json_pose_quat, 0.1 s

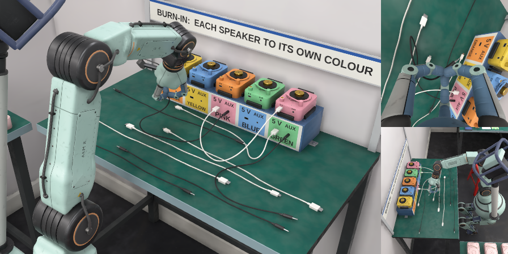R 483 113 123, 24 38 -89, 97 -11 21, 0, tips 0 -9 132, 6 3 131, -8 5 133. Base. Camera -481 -704 828, 67 50 -54, 60 -80 1
{"arm": {"position": [0.483, 0.113, 0.123], "rotation": [0.057, -0.711, -0.664, -0.223], "gripper": 0.000, "thumb": [0.000, -0.009, 0.132], "index": [0.006, 0.003, 0.131], "middle": [-0.008, 0.005, 0.133]}, "base": [0.000, 0.000, 0.000]}

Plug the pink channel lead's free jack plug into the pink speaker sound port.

{"arm": {"position": [0.494, 0.061, 0.125], "rotation": [0.037, -0.761, -0.607, -0.227], "thumb": [0.000, -0.003, 0.129], "index": [0.001, 0.000, 0.127], "middle": [-0.001, 0.000, 0.127]}}
